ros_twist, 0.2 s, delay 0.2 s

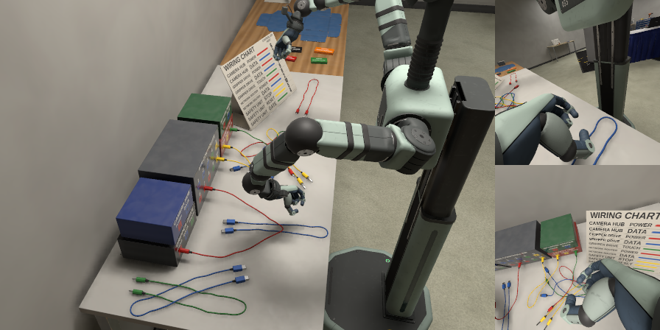R 482 -307 1158, -11 84 -53, 65 -35 -68, 14, tips 14 21 90, 14 58 91, 6 36 62, -8 34 55. L 335 192 893, -55 21 -81, 36 93 0, 14, tips 14 -21 90, 14 -59 92, 6 -37 62, -8 -34 55. Base. Camera 292 1130 1867, 17 -74 -65, -98 -21 -1

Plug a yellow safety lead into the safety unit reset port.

right_twist: {linear: {x: 0.003, y: -0.015, z: -0.005}, angular: {x: 0.01, y: 0.00, z: 0.00}}
right_gripper: {position: 0.014}
right_thumb: {thumb_x: 0.000, thumb_y: 0.000, thumb_z: 0.000}
right_index: {index_x: 0.000, index_y: 0.000, index_z: 0.000}
right_middle: {middle_x: 0.000, middle_y: 0.000, middle_z: 0.000}
right_ring: {ring_x: 0.000, ring_y: 0.000, ring_z: 0.000}
left_twist: {linear: {x: 0.003, y: -0.013, z: 0.002}, angular: {x: 0.01, y: 0.00, z: 0.00}}
left_gripper: {position: 0.014}
left_thumb: {thumb_x: 0.000, thumb_y: 0.000, thumb_z: 0.000}
left_index: {index_x: 0.000, index_y: 0.000, index_z: 0.000}
left_middle: {middle_x: 0.000, middle_y: 0.000, middle_z: 0.000}
left_ring: {ring_x: 0.000, ring_y: 0.000, ring_z: 0.000}
cmd_vel: {linear: {x: 0.030, y: -0.205}, angular: {z: -0.01}}
